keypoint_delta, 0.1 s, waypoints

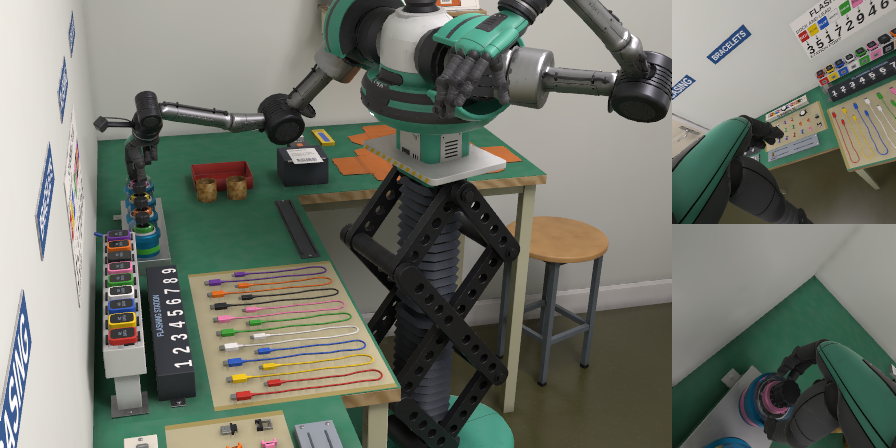R -463 733 1970, 1 100 0, -41 0 91, 51, tips 13 14 124, 23 80 125, 6 80 125, -10 42 57, -22 41 51. L 206 356 1292, 0 100 0, 88 0 48, 96, tips 15 12 123, 21 -106 124, 4 -106 125, -13 -107 122, -28 -104 102. Base. Camera 1634, 0 39 92, 100 0 0

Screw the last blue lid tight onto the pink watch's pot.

R498500500494500516506500488t502511499i499495500m500496500r500501499l501499500 L500500501501500499501500499 B500500500
